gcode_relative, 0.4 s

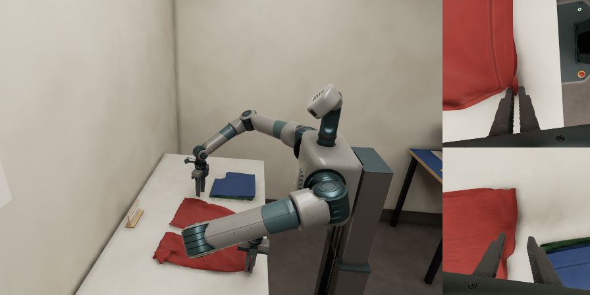R 601 -434 870, 0 0 -100, -33 -94 0, 42. L 301 65 822, 7 0 -100, -100 0 -7, 10. Base. Camera 347 1053 1869, 8 -90 -42, -99 -10 3

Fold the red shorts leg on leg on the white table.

T1 G91 G1 X-0.5 Y0.0 Z14.0 A0.0 B-0.1 C-0.4 S42.3
T2 G91 G1 X0.0 Y0.0 Z0.0 A0.0 B0.0 C0.0 S5.8
